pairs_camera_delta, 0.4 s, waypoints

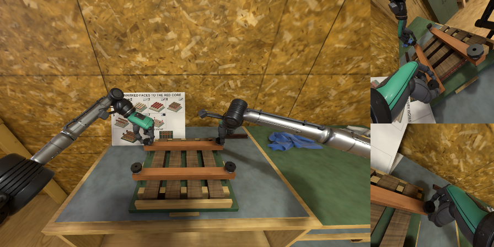R 163 76 566, 0 85 53, 23 -51 83, 14, tips 8 28 123, 18 69 125, 6 45 63, -10 43 56, -22 42 51. L -174 79 557, 0 86 51, -99 -6 9, 13, tips 18 -26 124, 23 -63 124, 6 -45 63, -10 -43 56, -22 -42 51. Base. Head 0 26. Camera 870, 0 -86 -52

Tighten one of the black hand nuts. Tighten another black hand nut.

R: position x=+0 y=+0 z=+2 rotation rx=+0.0 ry=+1.2 rz=+0.9 grip=-14 thumb thumb_x=+21 thumb_y=+34 thumb_z=-15 index index_x=+2 index_y=-27 index_z=-10 middle middle_x=+0 middle_y=-1 middle_z=+1 ring ring_x=+0 ring_y=+0 ring_z=+0 little little_x=+1 little_y=-1 little_z=+1 | L: position x=+0 y=+0 z=+3 rotation rx=-0.3 ry=+1.3 rz=+0.8 grip=-13 thumb thumb_x=-2 thumb_y=-33 thumb_z=-13 index index_x=-2 index_y=+23 index_z=-10 middle middle_x=+0 middle_y=+1 middle_z=+1 ring ring_x=+0 ring_y=+0 ring_z=+0 little little_x=+1 little_y=+1 little_z=+0 | base forward=+0 left=+0 turn_left=+0.0
